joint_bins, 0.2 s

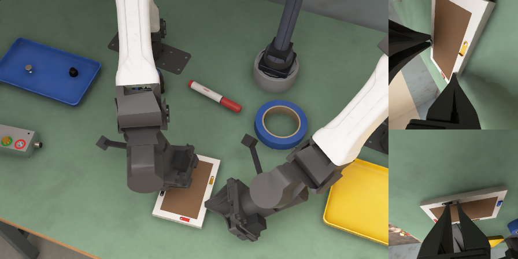R joints 30 20 102 50 70 -68, 369 -102 28, -5 36 -93, -99 -15 0, 14. L joints 33 14 135 -19 72 61, 364 -1 23, 45 -66 -61, -13 62 -77, 0. Camera 698 131 905, -46 -22 -86, -43 90 -1

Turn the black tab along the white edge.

128 128 127 129 128 128 48 128 128 128 128 128 128 0
